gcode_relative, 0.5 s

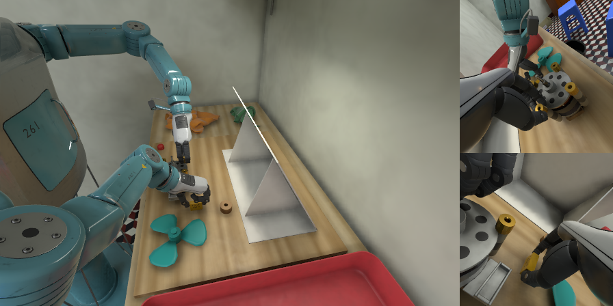R 475 -102 43, 0 12 -99, 100 -1 0, 20, tips 15 22 125, 15 70 126, 6 43 74. L 453 31 111, 0 0 -100, -8 100 0, 7, tips 14 -35 124, 24 -57 125, 6 -57 125. Base. Camera 482 -548 547, 16 79 -60, 98 -20 1

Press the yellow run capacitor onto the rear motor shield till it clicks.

T1 G91 G1 X-0.3 Y-0.1 Z19.3 A0.0 B0.0 C0.0 S3.0
T1 M100 (thumb) 0.9 11.5 -2.4
T1 M100 (index) 0.8 -11.2 -3.3
T1 M100 (middle) 0.1 -0.1 -5.2
T2 G91 G1 X0.0 Y0.0 Z0.0 A0.0 B0.0 C0.0 S0.0
